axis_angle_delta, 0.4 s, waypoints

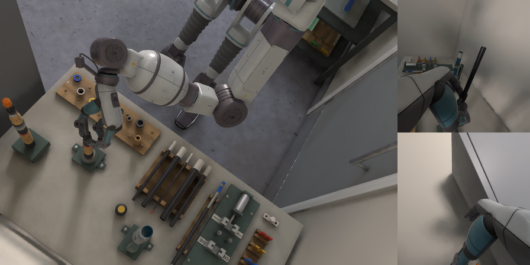R 586 -191 1483, 54 72 -43, 84 -48 25, 119, tips 21 -14 152, 30 130 154, 6 130 155. L 723 35 942, 74 -5 -67, -9 -100 -2, 5, tips 24 -39 134, 27 -72 136, 9 -56 79. Camera 931 294 1957, -41 -4 -91, -62 74 25

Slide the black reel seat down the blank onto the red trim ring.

right position: 0.0 0.0 0.0; thumb: 0.0 0.0 0.0
left position: -0.2 0.0 -0.1; rotation: 0.30 0.20 -0.93 0.1; gripper: 0.2; thumb: 0.0 0.0 0.0; middle: 0.0 0.0 0.0
